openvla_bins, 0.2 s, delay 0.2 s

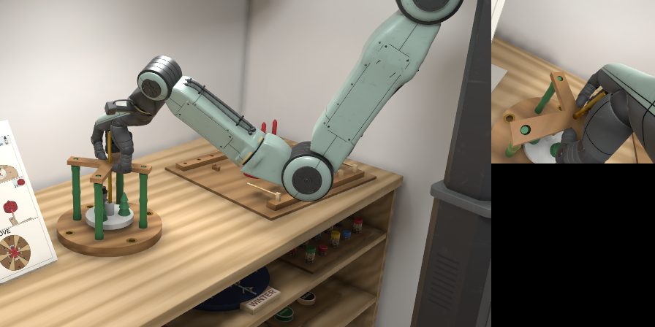R -290 10 1494, -14 93 33, -63 -34 70, 25, tips 22 26 129, 22 86 131, 8 54 75, -13 51 68. Base. Camera 726, 7 -93 -36

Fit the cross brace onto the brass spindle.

128 129 129 128 128 128 21 128 128 128 128 128 128 128 128 128 128 128 128 128 128 128
